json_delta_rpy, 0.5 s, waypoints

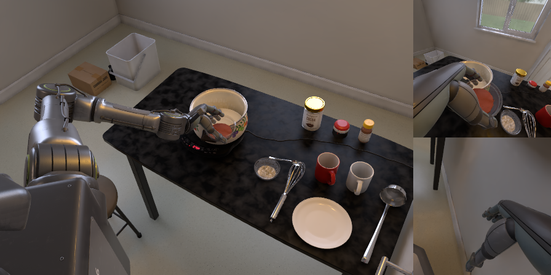R 345 -192 499, 0 0 -100, 100 0 0, 114, tips 18 -13 147, 25 124 148, 5 125 149, -15 125 145, -33 123 122. L 424 709 996, 66 -7 -75, -11 -99 -1, 102, tips 19 4 148, 25 -118 149, 5 -115 149, -15 -110 145, -33 -111 128. Camera 293 -176 1911, 6 68 -73, 98 -17 -8

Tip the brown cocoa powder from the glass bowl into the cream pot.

{"right": {"position": {"x": 0.0, "y": 0.2, "z": 0.1}, "rotation": {"roll": 0.1, "pitch": -0.1, "yaw": 0.0}}, "left": {"position": {"x": -46.7, "y": 135.8, "z": 9.8}, "rotation": {"roll": 5.2, "pitch": 13.0, "yaw": -0.7}, "grip": 0.76, "thumb": {"thumb_x": 0.1, "thumb_y": -31.0, "thumb_z": 1.0}, "index": {"index_x": -0.4, "index_y": 22.5, "index_z": 2.8}, "middle": {"middle_x": 0.1, "middle_y": 9.1, "middle_z": -0.1}, "ring": {"ring_x": 0.0, "ring_y": 0.2, "ring_z": 0.0}, "little": {"little_x": 0.0, "little_y": 0.0, "little_z": 0.1}}}
